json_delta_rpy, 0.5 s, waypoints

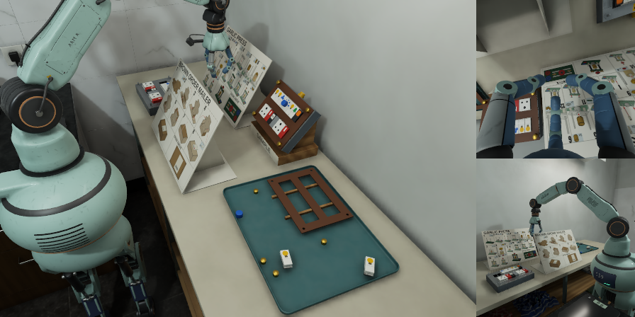R 257 -556 233, 4 0 -100, 79 -61 3, 39, tips 0 -28 147, 24 14 147, -24 14 146. Base. Camera -886 -252 792, 73 -25 -64, -32 -95 0

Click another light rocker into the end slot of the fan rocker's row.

{"arm": {"position": {"x": -180.6, "y": -13.1, "z": 8.6}, "rotation": {"roll": -0.2, "pitch": -0.7, "yaw": 8.2}, "thumb": {"thumb_x": 0.0, "thumb_y": -0.5, "thumb_z": -0.1}, "index": {"index_x": 0.1, "index_y": 0.0, "index_z": 0.0}, "middle": {"middle_x": 0.0, "middle_y": 0.3, "middle_z": 0.3}}, "base": {"forward": 0.1, "left": -0.1, "turn_left": 0.0}}
